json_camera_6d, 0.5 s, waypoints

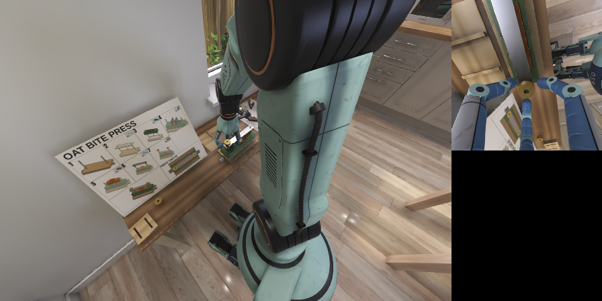R 8 -39 665, -1 59 81, -1 81 -59, 41, tips 0 -28 147, 25 15 147, -25 14 146. Base. Camera 628, 0 -59 -81
{"arm": {"position": [0.008, -0.039, 0.665], "rotation": [1.000, 0.015, -0.002, -0.014, 0.807, -0.591], "gripper": 0.041, "thumb": [0.000, -0.028, 0.147], "index": [0.025, 0.015, 0.147], "middle": [-0.025, 0.014, 0.146]}, "base": [0.000, 0.000, 0.000]}

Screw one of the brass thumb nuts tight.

{"arm": {"position": [0.008, -0.039, 0.665], "rotation": [0.994, 0.092, -0.059, -0.109, 0.802, -0.588], "gripper": 0.010, "thumb": [0.000, -0.016, 0.147], "index": [0.014, 0.008, 0.147], "middle": [-0.014, 0.009, 0.146]}, "base": [0.000, 0.000, 0.000]}
